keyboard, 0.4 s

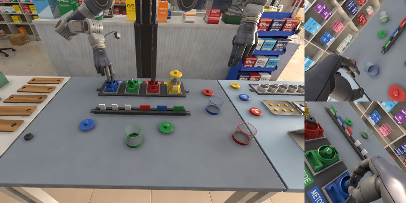R -209 369 630, 1 100 1, 42 1 -91, 16, tips 15 32 123, 24 64 125, 6 63 124, -10 43 56, -22 42 51. L 335 242 558, 0 100 0, 36 0 93, 29, tips 15 -25 125, 23 -69 126, 6 -69 125, -10 -40 66, -21 -39 60. Base. Camera 445, 1 64 77, 100 -2 0

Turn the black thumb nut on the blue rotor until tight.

R> r1 k1 e33 x15 thumb -1 -7 3 index 0 3 1 middle 1 3 2
